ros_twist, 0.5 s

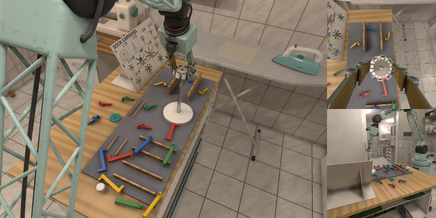R 883 -146 1140, 30 -10 -95, -36 -93 -2, 75. Base. Camera 70 -247 1726, 68 15 -72, 24 -97 3

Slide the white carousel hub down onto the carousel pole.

twist: {linear: {x: 0.009, y: -0.007, z: -0.010}, angular: {x: 0.01, y: 0.00, z: -0.03}}
gripper: {position: 0.065}
cmd_vel: {linear: {x: 0.000, y: 0.000}, angular: {z: 0.000}}
